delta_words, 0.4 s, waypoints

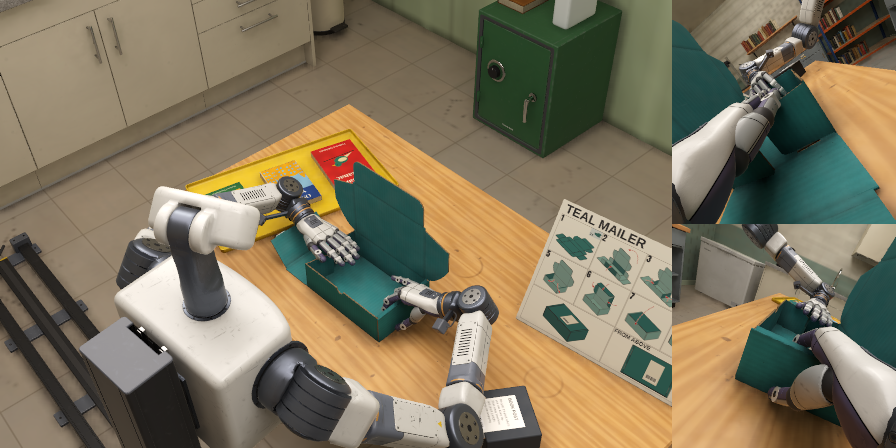R 43 1473 1258, -51 85 8, -62 -43 66, 16, tips 16 31 127, 22 71 122, 2 55 120, -16 68 118, -37 124 84. L -114 1491 1450, 28 84 -47, -56 54 63, 29, tips 50 -105 75, 27 -145 95, 4 -154 102, -17 -145 97, -39 -122 86. Base. Camera 1500, -4 68 73, 100 6 0

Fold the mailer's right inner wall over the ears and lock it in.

R right 1 down 22 near 3 tipnear 3 cw 1 tipleft 2 close 13t496502499i501504500m501495498r498504501l497500499 L left 1 down 13 tipleft 1 open 2t502503503i500499499m500500500r500500501l500501501 B500501500
